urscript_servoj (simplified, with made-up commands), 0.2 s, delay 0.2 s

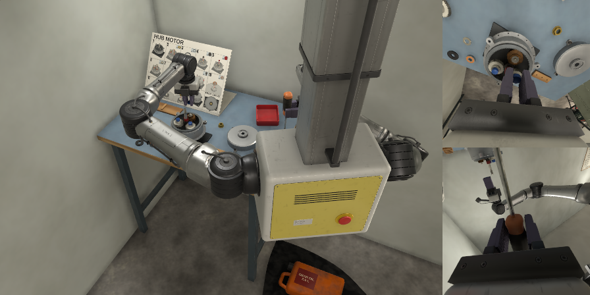R joints 41 37 -46 114 121 -41 -57, 454 -27 1008, -2 100 0, -100 -2 0, 31. L joints 92 50 -89 83 91 -92 -159, 594 345 982, 0 0 -100, -21 -98 0, 14. Torso joints 273. Base. Camera -668 272 1922, 72 -3 -69, -8 -100 -4
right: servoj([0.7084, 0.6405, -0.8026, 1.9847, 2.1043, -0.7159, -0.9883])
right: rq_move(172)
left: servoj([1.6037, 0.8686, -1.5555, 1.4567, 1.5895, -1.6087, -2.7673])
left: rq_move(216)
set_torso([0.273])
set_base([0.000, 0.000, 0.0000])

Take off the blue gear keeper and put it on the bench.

right: servoj([0.7112, 0.6407, -0.8028, 1.9861, 2.1040, -0.7150, -0.9845])
right: rq_move(187)
left: servoj([1.5914, 0.7243, -1.5826, 1.3887, 1.5881, -1.5764, -2.2476])
left: rq_move(255)
set_torso([0.272])
set_base([0.000, 0.000, -0.0002])
